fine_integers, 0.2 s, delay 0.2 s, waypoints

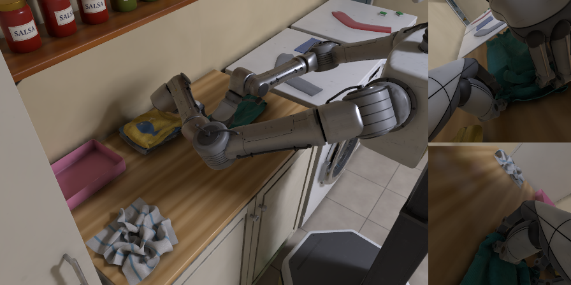R 580 200 17, 13 8 -99, -9 99 7, 0, tips 19 49 131, 26 62 136, 6 60 135, -11 55 132. L 686 207 17, -6 -11 -99, -6 99 -11, 0, tips 18 -48 131, 22 -65 135, 6 -64 135, -11 -59 132. Base. Camera -101 976 915, 50 -55 -67, -74 -67 0
58001,20036,1716,-1336,29984,1164,0,1863,4924,13077,2580,6187,13577,580,6026,13486,-1114,5514,13165,68643,20678,1699,838,-30683,1709,0,1843,-4827,13117,2236,-6472,13533,609,-6372,13480,-1127,-5855,13152,0,0,0

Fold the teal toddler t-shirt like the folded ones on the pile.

57853,19902,1716,-1365,29964,940,0,2165,7746,11592,2083,3815,12480,562,4928,12966,-1114,5411,13165,68643,20678,1699,844,-30632,1407,0,2147,-7650,11616,2122,-4163,12535,555,-5296,12957,-1128,-5824,13151,35,-12,-2
